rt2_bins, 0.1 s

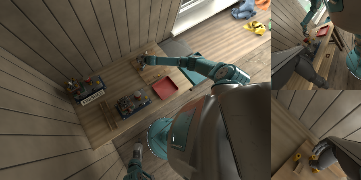R 525 -444 37, 8 -5 -100, 82 -56 9, 27, tips 15 26 124, 24 69 125, 7 68 125. L 280 183 173, 0 0 -100, -34 94 0, 64, tips 15 7 124, 15 -100 125, 7 -44 75. Base. Camera 303 118 993, 16 -31 -94, -92 -39 -3

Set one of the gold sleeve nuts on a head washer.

0 128 128 127 128 128 128 182 128 128 128 128 128 128 128 128 128 128 128 128 128 128 128 83 128 128 128 128 128 128 128 128 128 128 128 128
